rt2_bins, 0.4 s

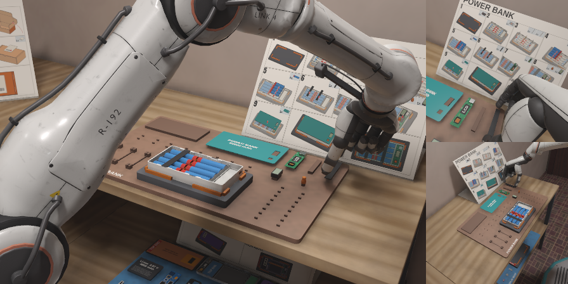R 701 -305 47, 4 30 -95, 99 -16 -1, 44, tips 21 21 176, 21 112 178, 9 62 106, -14 57 94, -30 55 84. Camera -298 -366 527, 86 29 -43, 34 -94 4

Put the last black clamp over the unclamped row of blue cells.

0 128 128 121 128 128 128 172 128 128 128 128 128 128 128 128 128 128 128 128 128 128 128
